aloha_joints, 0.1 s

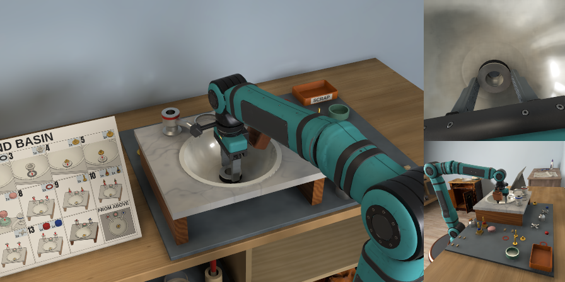R joints -15 -11 113 0 79 98, 521 119 82, 0 0 -100, 99 11 0, 57. Camera -496 402 924, 79 -18 -58, -25 -97 -3
[-0.253, -0.199, 1.970, -0.001, 1.371, 1.712, 0.52]

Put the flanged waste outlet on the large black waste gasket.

[-0.254, -0.198, 1.981, -0.001, 1.358, 1.713, 0.41]
